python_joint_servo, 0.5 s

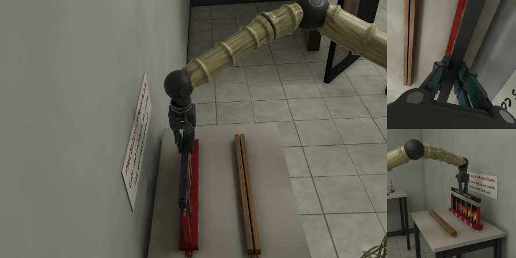R joints 116 16 58 74 -59 -76 -57, 884 -17 221, 0 -1 -100, 97 23 0, 21. Torso joints 625. Base. Camera 578 829 1009, 24 -74 -63, -96 -25 -7
arm.servo_j([2.017, 0.275, 1.004, 1.284, -1.029, -1.325, -0.990])
arm.gripper.move(0.021)
torso.move(0.625)
base.move(0.000, 0.000, 0.000)

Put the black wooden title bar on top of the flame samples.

arm.servo_j([2.013, 0.276, 1.007, 1.286, -1.035, -1.322, -0.989])
arm.gripper.move(0.000)
